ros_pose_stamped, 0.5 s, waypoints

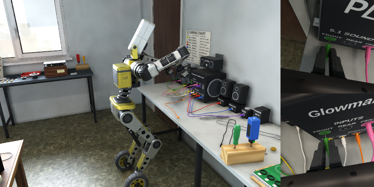R 528 -23 145, 57 -1 -82, -1 -100 0, 9. L 630 433 55, 57 -1 -82, -2 -100 0, 9. Base. Camera -500 -1647 698, 31 89 -33, 94 -34 -4
right_pose: {position: {x: 0.5283, y: -0.0229, z: 0.1452}, orientation: {x: 0.954, y: -0.005, z: 0.299, w: 0.002}}
right_gripper: {position: 0.0087}
left_pose: {position: {x: 0.6297, y: 0.4330, z: 0.0548}, orientation: {x: 0.954, y: -0.009, z: 0.299, w: 0.005}}
left_gripper: {position: 0.0087}
base: {forward: 0.0000, left: 0.0000, turn_left: 0.000}

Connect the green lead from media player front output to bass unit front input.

right_pose: {position: {x: 0.5348, y: -0.0226, z: 0.1452}, orientation: {x: 0.954, y: -0.005, z: 0.299, w: 0.002}}
right_gripper: {position: 0.0000}
left_pose: {position: {x: 0.6368, y: 0.4328, z: 0.0554}, orientation: {x: 0.954, y: -0.009, z: 0.299, w: 0.004}}
left_gripper: {position: 0.0000}
